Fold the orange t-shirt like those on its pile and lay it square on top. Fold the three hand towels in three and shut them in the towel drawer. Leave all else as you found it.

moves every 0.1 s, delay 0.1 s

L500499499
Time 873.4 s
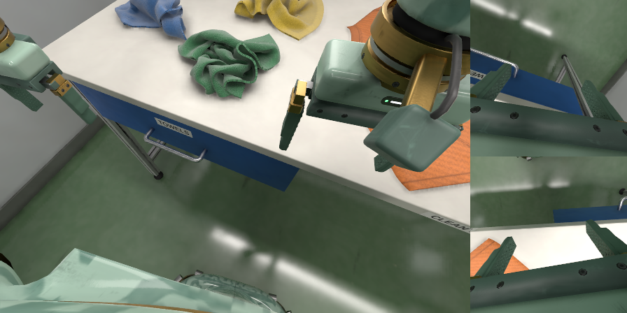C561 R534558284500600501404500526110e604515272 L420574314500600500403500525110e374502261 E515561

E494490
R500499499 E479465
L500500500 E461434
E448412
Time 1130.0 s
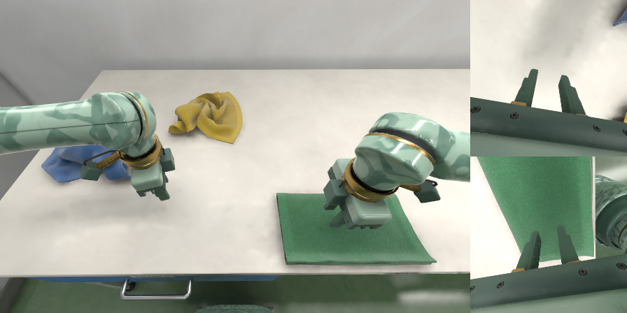C552 R553604291500600500501500400027e624553277 L463607311498600501466498594034e396549291 E500552

L527503535502483500500
L527503535502482500500
L527503535501482500500
L527502536501482500500
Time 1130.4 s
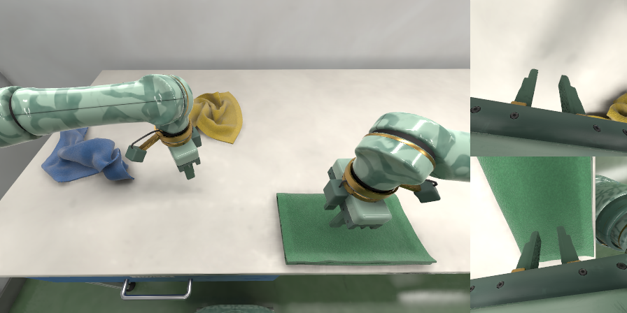C552 R553604291500600500501500400027e624553277 L474608326497600502443497582034e410548300 E500552

L526502535502482500500
L526503534502482500500
L525503533502483500500
L524503532502484500500
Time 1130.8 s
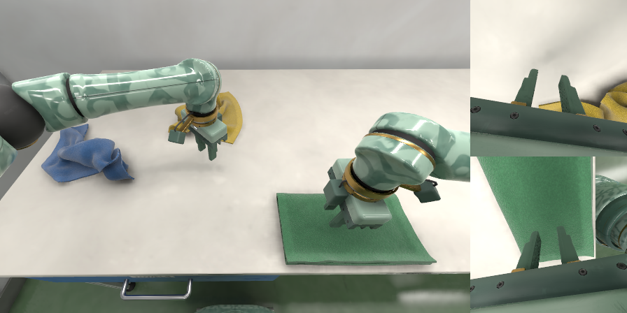C552 R553604291500600500501500400027e624553277 L485610341495600502424495564034e427548305 E500552

L522503530501485500500
L521503527501486500500
L519502525502487500500
L517502522502489500500
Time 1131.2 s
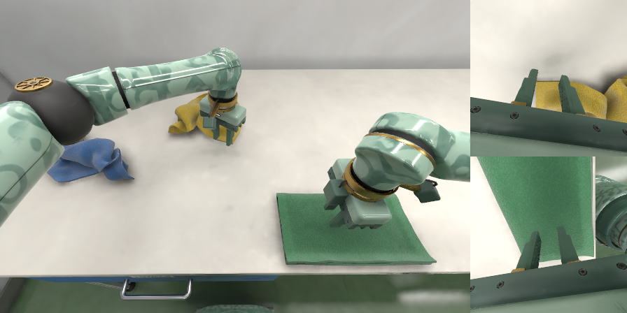C552 R553604291500600500501500400027e624553277 L494611353494600501412494546034e443548307 E500552

L514501518501491500500
L508501511501495500500
L502500504
hold
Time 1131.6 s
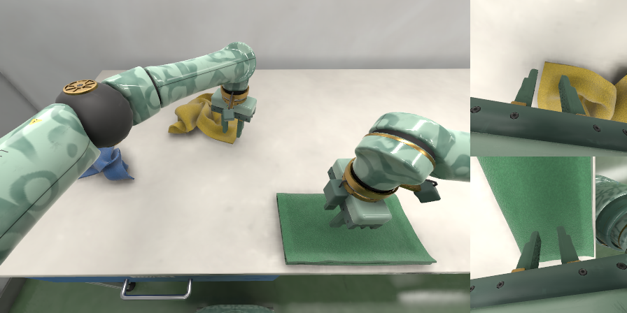C552 R553604291500600500501500400027e624553277 L498611360494600502407493536034e453549306 E500552

hold
L499504501
L499509501
L498514501
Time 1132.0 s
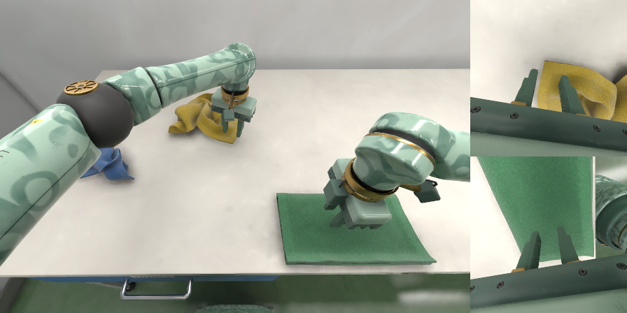C552 R553604291500600500501500400027e624553277 L498613360494600502407493536034e453550306 E500552

L497515502
L498514502500499500500
L498511501
L499507500
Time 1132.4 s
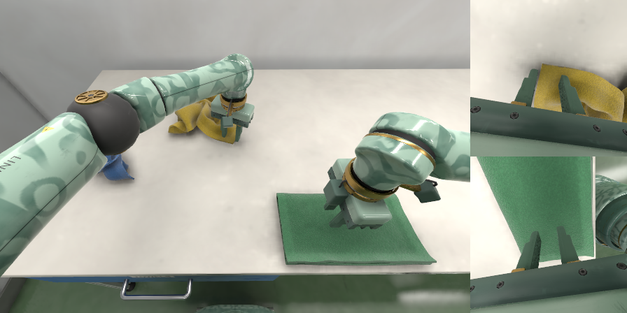C552 R553604291500600500501500400027e624553277 L497619361494600502407493536034e455553305 E500552

hold
hold
hold
L499501500500500500497
hold
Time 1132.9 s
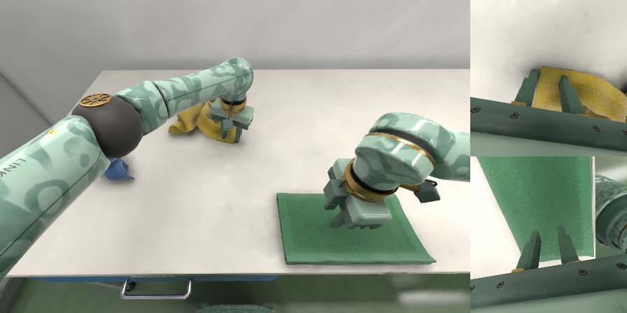C552 R553604292500600500501500400027e624553277 L497620361494600502407493536033e455553305 E500552

hold
L500501499500500500497
hold
L500501499500500499497
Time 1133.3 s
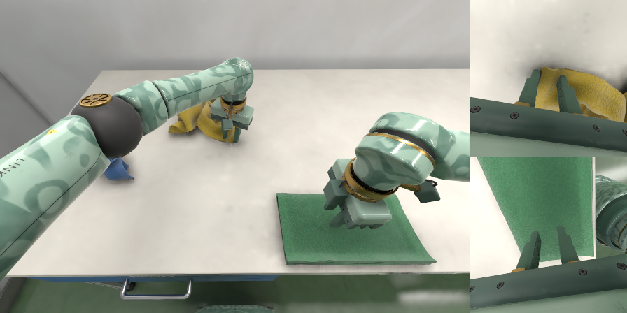C552 R553604291500600500501500400027e624553277 L497620361493600503407493536028e455553305 E500552

hold
L500501500500500500497
hold
L501501499500500500497
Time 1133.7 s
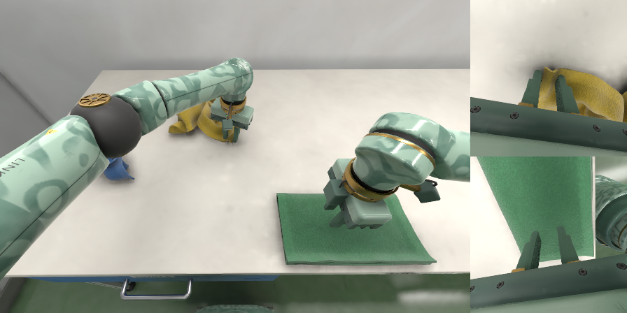C552 R553604292500600500501500400027e624553277 L497620361493600503407493536023e455553305 E500552

hold
L500501499499500499497
hold
L500502500500500500497
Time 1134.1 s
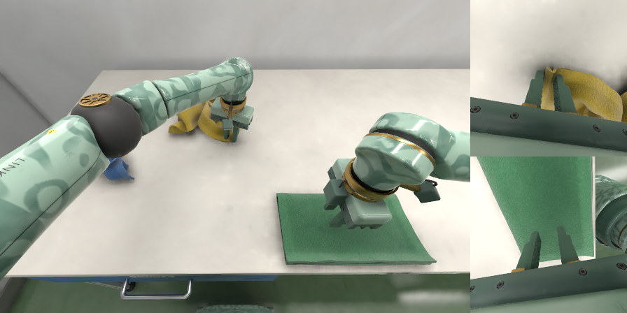C552 R553604291500600500501500400027e624553277 L497620361494600502407493536017e455553305 E500552

hold
L500501499500500500497
hold
L500502499500500499497
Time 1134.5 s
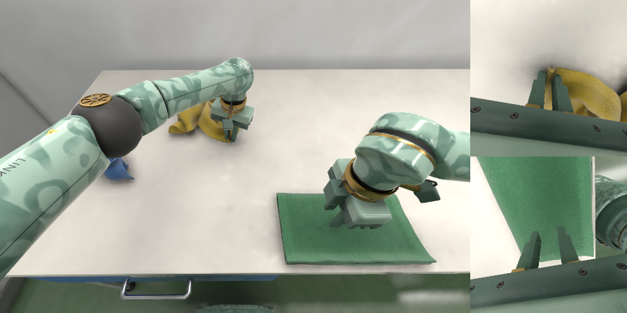C552 R553604291500600500501500400027e624553277 L497619361493600503407493536012e455553305 E500552

hold
L501502499499500500497
hold
hold
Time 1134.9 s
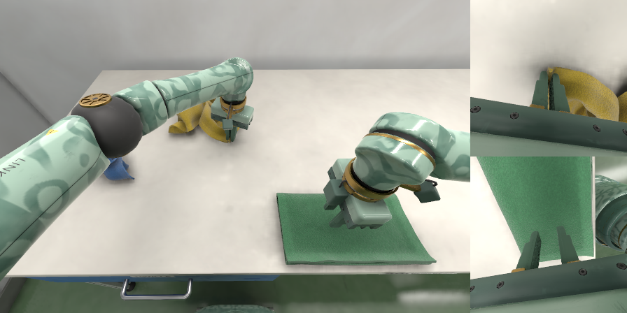C552 R553604292500600500501500400027e624553277 L497619361493600502407493536005e455553305 E500552

hold
hold
L500502499500500499490
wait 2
L500498492499500498500
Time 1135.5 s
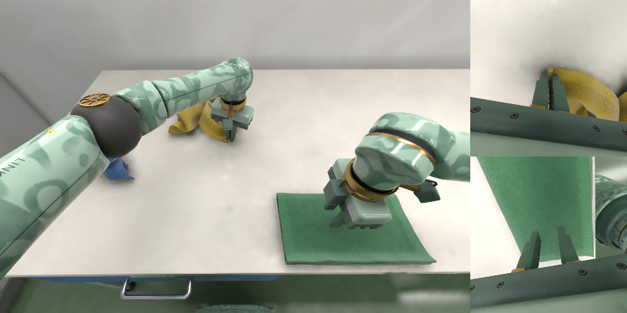C552 R553604292500600500501500400027e624553277 L497619361494600503407493536004e455553305 E500552

L499494484499500497500
L497490481498500496500
L497489479498499495500
L497493475498500497500
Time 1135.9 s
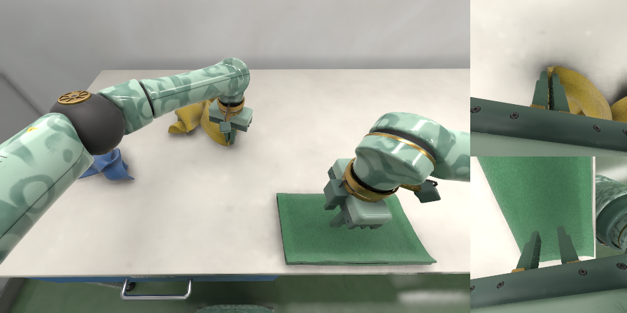C552 R553604291500600500501500400027e624553277 L497617355498600501407498536004e443552306 E500552

L497497471
L496498469
L496498469499501500500
L496499469
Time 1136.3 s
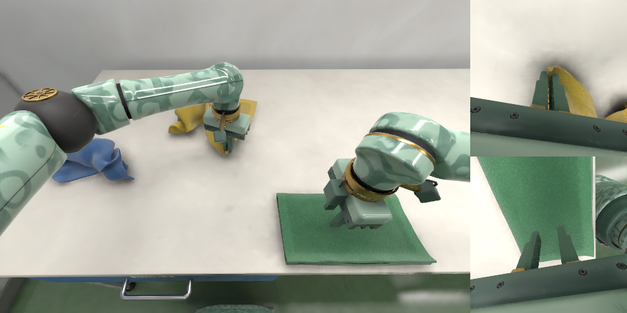C552 R553604291500600500501500400027e624553277 L495616343500600501407500536004e433552306 E500552

L496499469499501500500
L496498469
L496498469500501500500
L496499469
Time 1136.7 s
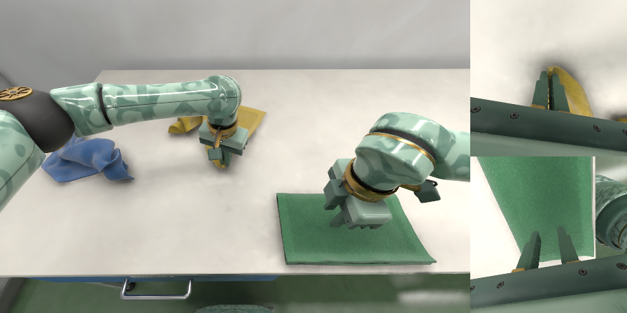C552 R553604291500600500501500400027e624553277 L494615331500600500407500537004e426550305 E500552

L496499469499501500500
L495499468499501500500
L496499469
L496499469499501500500
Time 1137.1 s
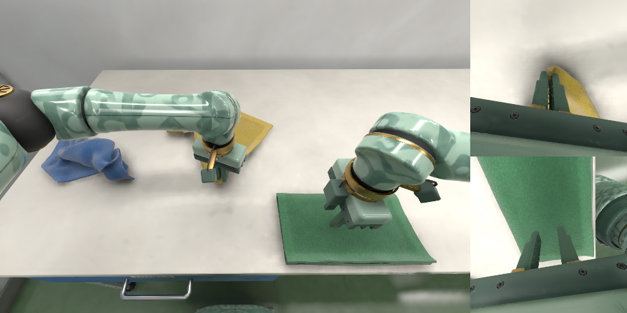C552 R553604291500600500501500400027e624553277 L492615318500600501408500538004e422549304 E500552

L496499470
L496499470500501500500
L496499470500501500500
L496499469
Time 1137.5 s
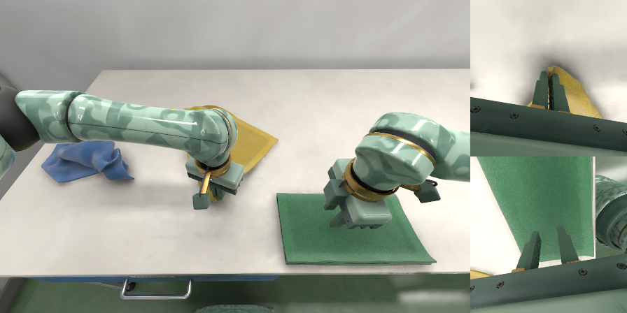C552 R553604291500600500501500400027e624553277 L491615305500600501408500539004e419548303 E500552

L496499470499501500500
L496499470e499503499
L496499470499501500500e501502500
L496499469e503500501
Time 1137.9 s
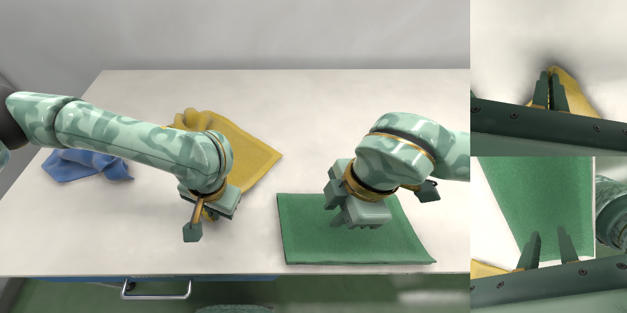C552 R553604291500600500501500400027e624553277 L490615292500600500408500540004e419548303 E500552

L497499471500501500500
L498499483500501500500
L499500493
hold
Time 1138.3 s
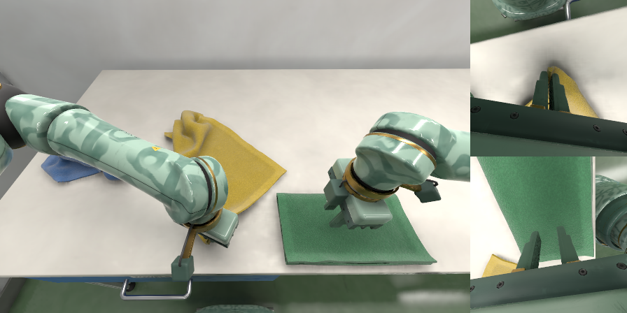C552 R553604291500600500501500400027e624553277 L489614283500600500409500541004e420547304 E500552

hold
hold
R496500507500496500508
R492502514501491500500
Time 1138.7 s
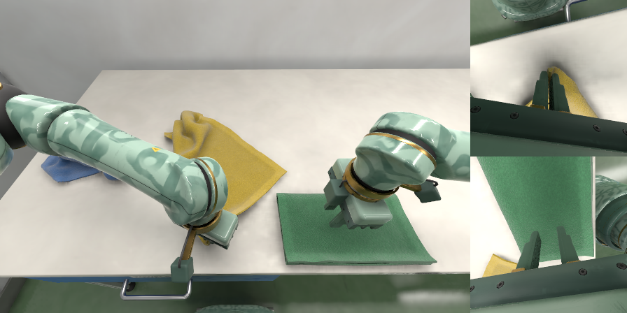C552 R553604293500600500503500400032e623553278 L489614283500600500409500541004e420547304 E500552

R489503520501488501500
R487503524502486501500
R486503527502484501500
R484503529502483501500
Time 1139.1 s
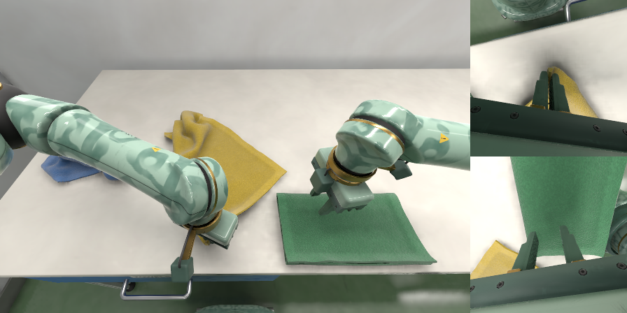C552 R548605302499600502523502403035e618553284 L489614283500600500409500541004e420547304 E500552

R483503530502483501500
R483504530502482501500
R484504530502482501500
R484503529502483501500
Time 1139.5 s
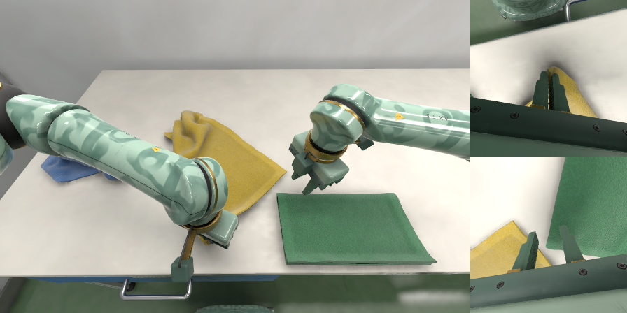C552 R541607315498600503547504412035e610553290 L489614283500600500409500541004e420547304 E500552

R485503527503484501500
R486503525503485501500
R488502522502487501500
R490501517501490501500
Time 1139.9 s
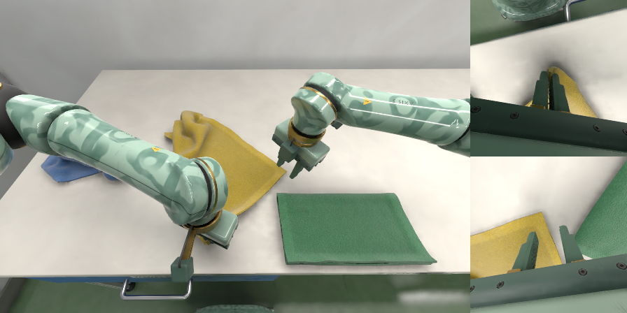C552 R535609326496600504566506425035e603552295 L489614283500600500409500541004e420547304 E500552

R494501510
R498500503501498500500
hold
hold
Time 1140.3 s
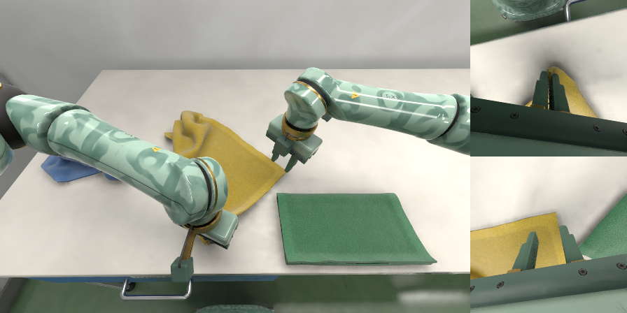C552 R533609329495600505569507428035e602552297 L489614283500600500409500541004e420547304 E500552

R501503499
R501508500
R501511500500501500500
R501513500
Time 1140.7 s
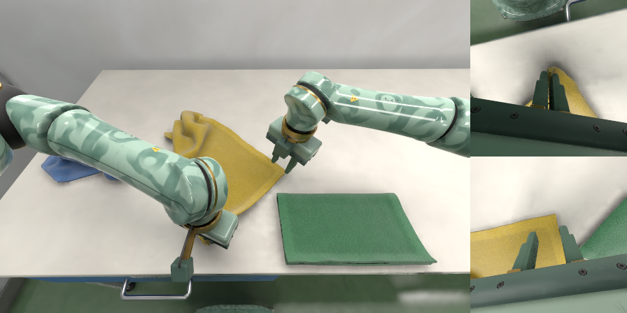C552 R534612329495600505569507428035e602554296 L489614283500600500409500541004e420547304 E500552

R501513500
R501513500
R500512500
R500509500
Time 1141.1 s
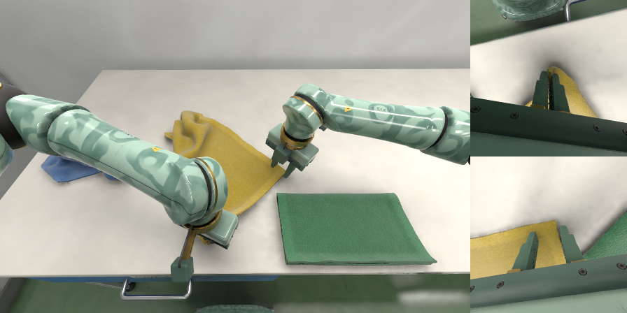C552 R534618329496600505569507428035e601557296 L489614283500600500409500541004e420547304 E500552

R501505500
hold
hold
hold
R500500500500501500497
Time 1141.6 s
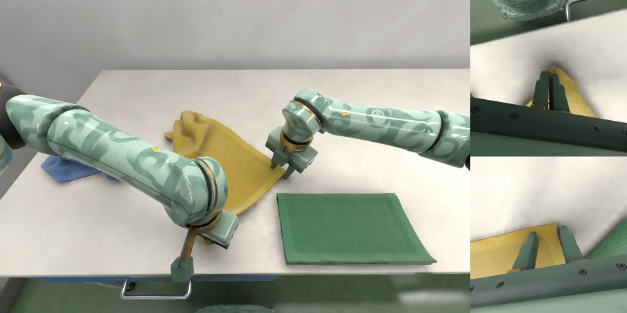C552 R534619329495600505569507428035e601557295 L489614283500600500409500541004e420547304 E500552

R500500500500501500496
R500500499500500500497
hold
R500500499500500500497
